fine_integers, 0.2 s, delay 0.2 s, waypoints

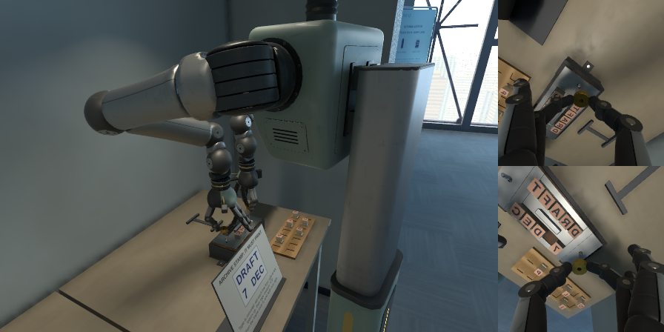R 355 -103 901, -1 0 -100, 91 -41 -1, 20, tips 0 -22 145, 23 77 145, 0 15 144, -23 78 145. L 324 63 903, 0 0 -100, 70 71 0, 20, tips 0 20 144, 23 -85 143, 0 -17 146, -23 -85 143. Base. Camera -237 598 1423, 59 -71 -37, -77 -63 -3
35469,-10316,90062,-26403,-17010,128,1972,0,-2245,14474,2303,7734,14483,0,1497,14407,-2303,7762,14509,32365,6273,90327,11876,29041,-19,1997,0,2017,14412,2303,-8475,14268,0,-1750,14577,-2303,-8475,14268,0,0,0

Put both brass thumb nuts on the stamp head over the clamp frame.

35469,-10316,89862,-26407,-17012,135,598,0,-1050,14074,2303,7740,14477,0,97,13808,-2303,7845,14515,32365,6273,89927,11832,29052,-34,545,0,917,14029,2303,-8981,13952,0,-122,13919,-2303,-8982,13952,1,2,1
